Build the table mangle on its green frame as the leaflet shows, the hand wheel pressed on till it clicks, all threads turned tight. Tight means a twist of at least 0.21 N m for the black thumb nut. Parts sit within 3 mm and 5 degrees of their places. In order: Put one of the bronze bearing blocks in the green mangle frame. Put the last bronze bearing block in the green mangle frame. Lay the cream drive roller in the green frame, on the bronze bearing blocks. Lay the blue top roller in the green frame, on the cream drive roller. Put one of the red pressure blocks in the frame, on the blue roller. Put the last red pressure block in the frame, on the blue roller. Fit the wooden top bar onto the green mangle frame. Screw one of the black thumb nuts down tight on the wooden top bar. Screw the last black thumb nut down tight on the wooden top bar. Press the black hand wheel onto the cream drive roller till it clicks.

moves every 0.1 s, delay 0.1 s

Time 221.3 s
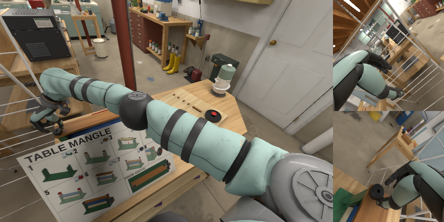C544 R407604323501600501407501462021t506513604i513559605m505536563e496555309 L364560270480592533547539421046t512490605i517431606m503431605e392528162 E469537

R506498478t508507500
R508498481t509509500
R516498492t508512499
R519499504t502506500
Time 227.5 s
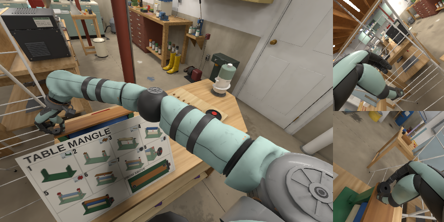C544 R410604324500600500407500462011t513523604i512557605m505536557e501558315 L364560269480592533547539421046t512490605i517431606m503431605e392528162 E469537

hold
hold
R502498499500508500500m500500498
R502498499500516500500e509493510
R502498500500521500500
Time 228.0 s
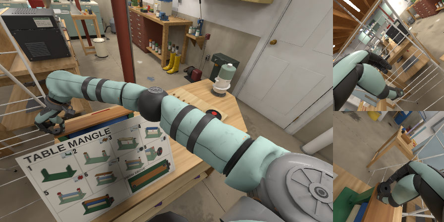C544 R410604324500600500405500470011t512523604i512556605m505536555e504556317 L364560269480592533547539421046t512490605i517431606m503431605e392528162 E469537

R502498500500524500500m500501499
R502498500500525500500
R502498501500525500500
R502498502500525500500
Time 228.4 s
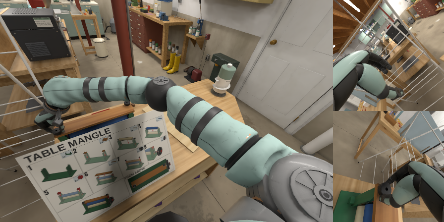C544 R410604323500600500400500510010t506524603i512556605m505537553e506549320 L364560270480592533547539421046t512490605i517431606m503431605e392528163 E469537

R502498502500524500500t511527489m500501499e496482495
R503498502501522500500
R503498502501521500500
R503498502500519500500t514527489
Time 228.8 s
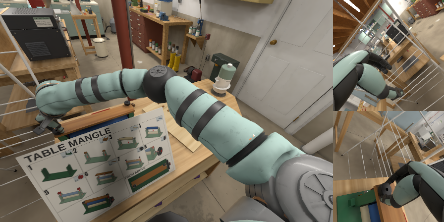C544 R410604323500600500407500538011t505524603i512556605m505538553e504542318 L364560270480592533547539421046t512490605i517431606m503431605e392528163 E469537

R503498502500515500500
R504498502501509500500
Rt516528489
hold
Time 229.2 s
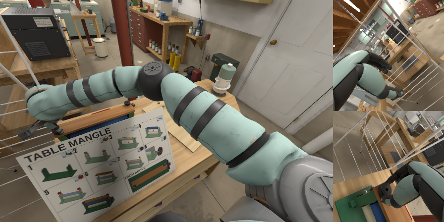C544 R410604323499600500415500553011t505524603i513556605m505538552e503540317 L364560270480592533547539421046t512490605i517431606m503431605e392528163 E469537

hold
R503498502500507499500
R501498498500511500500t513528488i505475490
R500498496500512500500
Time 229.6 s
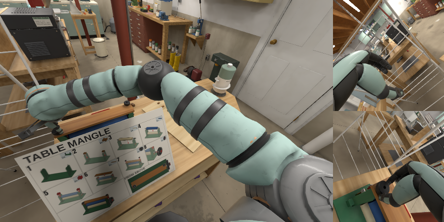C544 R410604324500600500420500560009t510525604i512555605m505538552e501540315 L364560269480592533547539421046t512490605i517431606m503431605e391528162 E469537

R500498496500512500500
R499498495500511500500e490495489
R498498495500510500500e490497489
R498498495500507500500
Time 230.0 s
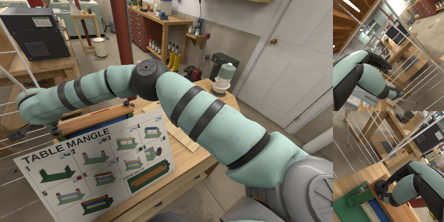C544 R411604324500600500430500571008t510526604i513554605m505538552e498538311 L363560269480592533547539421046t512490605i517431606m503431605e391528162 E469537

hold
hold
R501498499
hold
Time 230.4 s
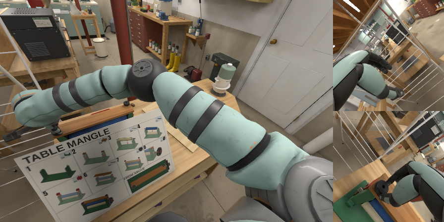C544 R411604325500600500433500574008t509526603i513554605m505538552e498538312 L363560269480592533547539421046t512490605i517431606m503431605e391528162 E469537

Rt512526489i504479491
hold
Rt510522491i503482493
Rt504510497i501492497
Rt499500500i500501500
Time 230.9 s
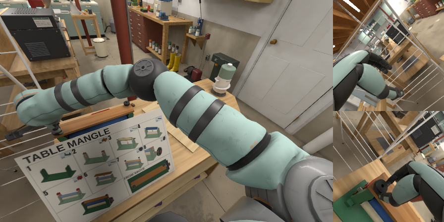C544 R411604325500600500433500574008t511526604i513553604m505538552e499538312 L363560269480592533547539421046t512490605i517431606m503431605e391528162 E469537

Rt500499500i500501500
Rt501499500i500501500
Rt502499500i500501500
Rt502496500i500504500
Rt503493500i500507500m500499504
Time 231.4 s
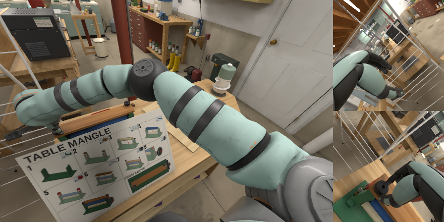C544 R411604325500600500433500574012t509523604i512556605m505538552e499538312 L363560269480592533547539421046t512490605i517431606m503431605e391528162 E469537

Rt504493500m500499505
Rt503496501i500502501m500500505
Rt501499501m500500505
Ri500499500m500500505
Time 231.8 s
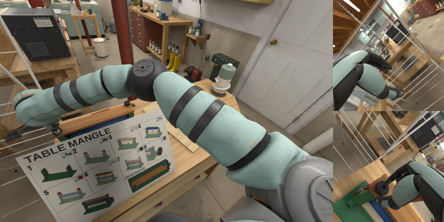C544 R411604325500600500433500574021t513516604i512562606m505537558e499538312 L364560269480592533547539421046t512490605i517431606m503431605e392528163 E469537

Rt500501500m500499504
Rm500500502
R501499499m500500501
R500498497500496500500
